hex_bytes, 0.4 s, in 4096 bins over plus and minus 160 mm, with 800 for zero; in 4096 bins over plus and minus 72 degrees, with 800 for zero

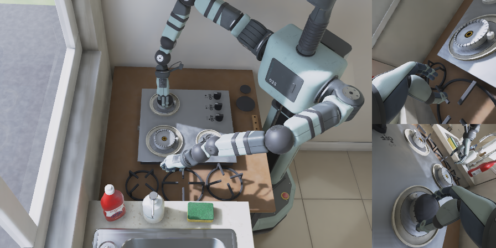R -12 1347 1087, -1 100 3, 3 3 -100, 68, tips 13 -3 105, 20 77 105, 5 77 105, -8 37 47. L 35 1323 720, 2 100 2, 99 -1 -15, 43, tips 13 -11 104, 20 -67 105, 5 -67 105, -8 -34 56. Base. Camera 1429, 5 81 58, 100 -6 0

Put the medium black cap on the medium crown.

8028047EE8008008001FC7FA76C7F18078567FD800853805800800800800800800800800800760800800800800800800800800800800800800800800800
